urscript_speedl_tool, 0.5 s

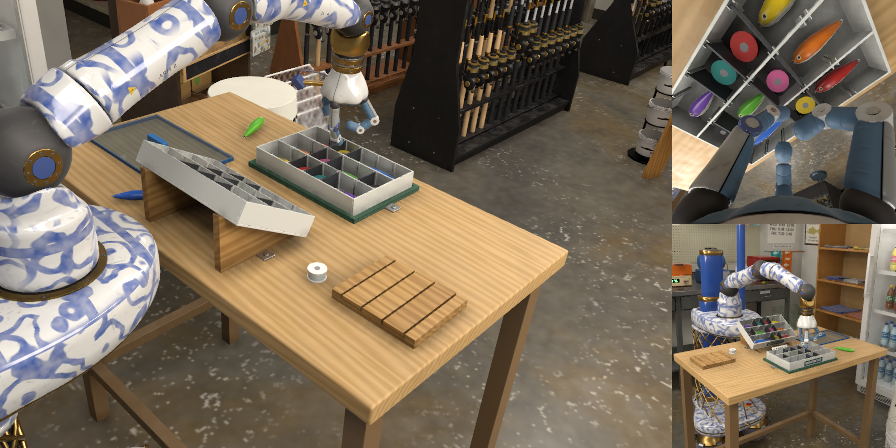R 43 569 1225, -3 100 4, 46 -2 89, 9, tips 0 0 147, 16 10 108, -16 9 109. Base. Camera 647, 3 53 85, 100 -6 0

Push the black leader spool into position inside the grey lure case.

speedl(in_tool([0.001, 0.060, 0.002, -0.12, -0.12, -0.39]), a=5)
rq_move(238)
set_thumb([0.000, 0.000, 0.000])
set_index([0.000, 0.000, 0.000])
set_middle([0.000, 0.000, 0.000])
set_base([0.000, 0.000, 0.000])
